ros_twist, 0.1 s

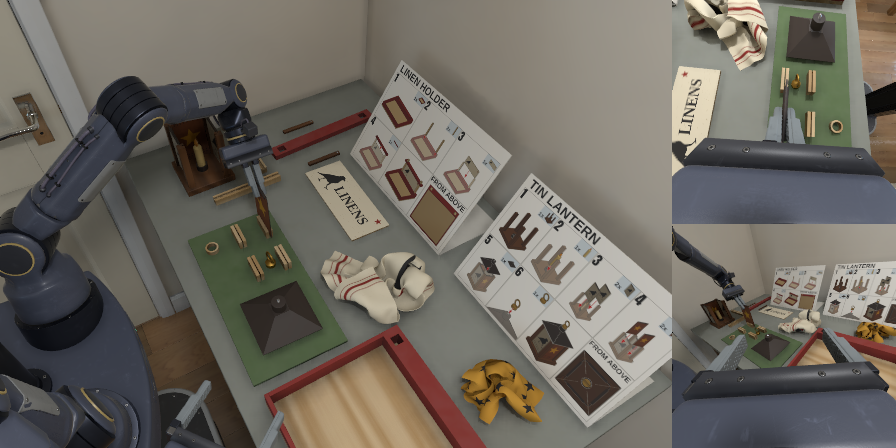R 302 -288 1080, 75 63 -18, 64 -77 -5, 110. L 538 229 945, -1 -62 -79, -100 1 0, 6. Base. Camera 278 -626 1860, 31 57 -76, 88 -48 0

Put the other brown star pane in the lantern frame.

right_twist: {linear: {x: 0.000, y: 0.000, z: 0.000}, angular: {x: 0.00, y: 0.00, z: 0.00}}
right_gripper: {position: 0.110}
left_twist: {linear: {x: -0.015, y: 0.040, z: 0.179}, angular: {x: 0.01, y: -0.01, z: 0.35}}
left_gripper: {position: 0.000}
cmd_vel: {linear: {x: 0.000, y: 0.000}, angular: {z: 0.00}}
